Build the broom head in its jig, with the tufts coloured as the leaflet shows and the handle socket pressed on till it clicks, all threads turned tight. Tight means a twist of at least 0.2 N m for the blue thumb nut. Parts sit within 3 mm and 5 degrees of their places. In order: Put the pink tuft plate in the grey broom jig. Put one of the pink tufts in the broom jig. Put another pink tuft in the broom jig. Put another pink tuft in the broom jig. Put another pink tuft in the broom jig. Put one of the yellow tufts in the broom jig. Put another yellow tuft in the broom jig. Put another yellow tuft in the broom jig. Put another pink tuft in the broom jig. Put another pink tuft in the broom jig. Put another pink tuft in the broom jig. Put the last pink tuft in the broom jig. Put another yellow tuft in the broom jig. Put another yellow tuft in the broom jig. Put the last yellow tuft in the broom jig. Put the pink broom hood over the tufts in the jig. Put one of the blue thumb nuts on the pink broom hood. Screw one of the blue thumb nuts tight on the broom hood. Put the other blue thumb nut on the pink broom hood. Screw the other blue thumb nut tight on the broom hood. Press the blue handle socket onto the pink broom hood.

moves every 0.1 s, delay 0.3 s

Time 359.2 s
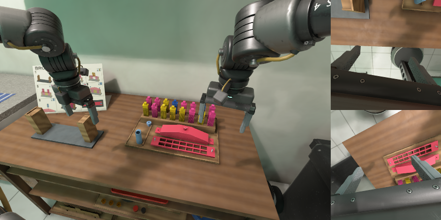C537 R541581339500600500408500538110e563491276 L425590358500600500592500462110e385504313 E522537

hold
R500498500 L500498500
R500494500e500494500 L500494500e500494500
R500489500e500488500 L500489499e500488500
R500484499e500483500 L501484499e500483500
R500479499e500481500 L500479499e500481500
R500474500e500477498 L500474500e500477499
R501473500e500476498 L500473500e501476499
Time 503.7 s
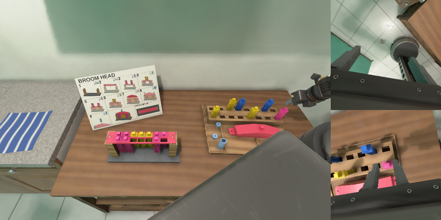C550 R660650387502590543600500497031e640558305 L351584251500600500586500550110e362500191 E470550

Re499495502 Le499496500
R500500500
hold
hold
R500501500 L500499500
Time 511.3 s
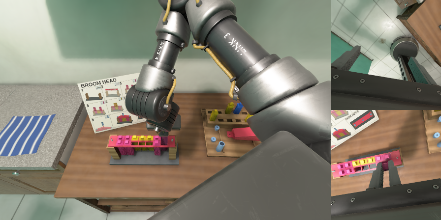C550 R498632337500591542600500500013e510525348 L351585251500600500586500550110e362499191 E470550

R500514501
R500525499
R500535499
R501542500e493542503
R500544500e496542502
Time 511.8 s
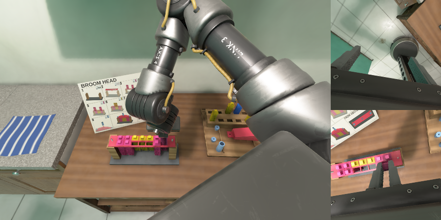C550 R498636338500591542600499500013e510529348 L351585251500600500586500550110e362499191 E470550

R500537500e498536501 Le500500500
R501527500e501526500
R501518500
R501512500500500500511
R500506500
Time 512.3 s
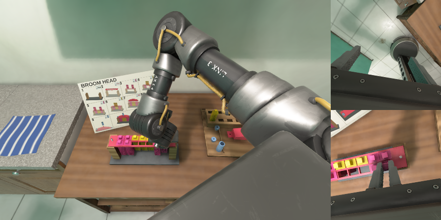C550 R498658337501591542600499500013e507552350 L351585251500600500586500550110e362499191 E470550

R500502500
hold
hold
hold
R501492500
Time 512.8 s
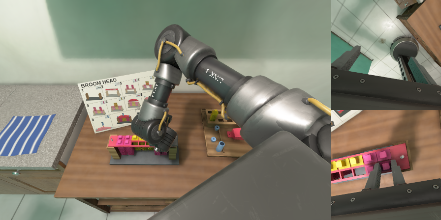C550 R498663338501591542600499500024e508556350 L351585251500600500586500550110e362499191 E470550

R503484502500500500507
R513480510
R525482518
R536490526500501501500e559495525
R544499532e583508526
R548503534500501500500e596515519 Le501499500
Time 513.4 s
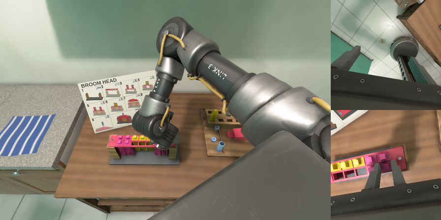C550 R500657340501591542600499500030e511550352 L351585251500600500586500550110e362499192 E470550

R547502534e601516509
R546502533e602518496
R546503532e599518485
R545501532e588511477
R547501534501501500500
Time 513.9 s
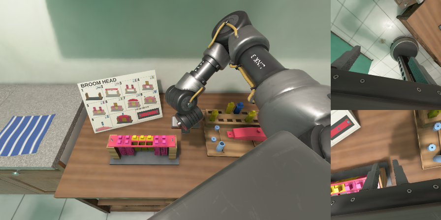C550 R522655355501591542600500499031e554553361 L351585251500600500587500550110e362499191 E470550

R547502533
R546502533
R545502533500500501500
R543503531
R536507526
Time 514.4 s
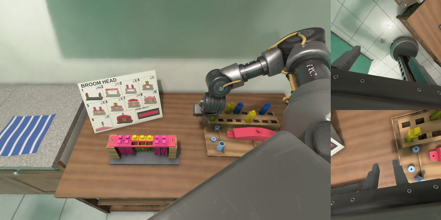C550 R547656374502591542600499497031e597558351 L351585251500600500587500550110e362499191 E470550

R526511519
R515512511e502501498
R505511504
R500507501
hold
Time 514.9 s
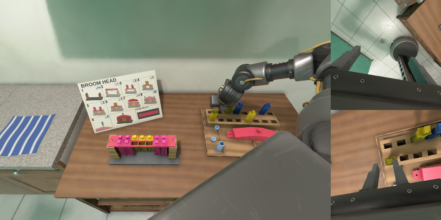C550 R567660389501591542600500497031e613558340 L351585251500600500586500550110e362499192 E470550

R500500499500501500500
hold
hold
R500506500
R500512500
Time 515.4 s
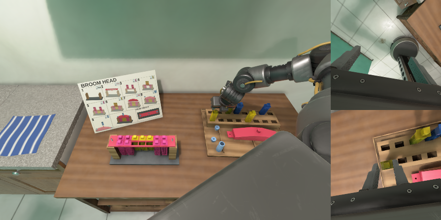C550 R569663390501591542600500497031e613559341 L351585251500600500586500550110e362499191 E470550

R499514500
R499512500
R500507500
hold
hold
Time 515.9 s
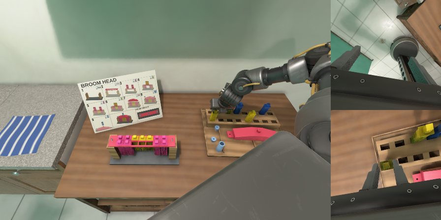C550 R569668390501591542600500496031e610561342 L351585251500600500587500550110e362499191 E470550

R500499500500500500469
hold
hold
hold
hold
